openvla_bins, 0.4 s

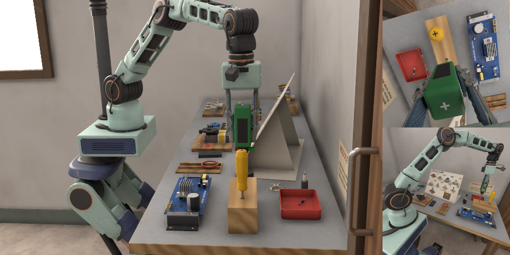R 133 15 1165, 5 96 27, -99 1 13, 41. Base. Camera 556, -5 -96 -28

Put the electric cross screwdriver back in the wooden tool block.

129 159 137 128 128 128 59 128 128 128
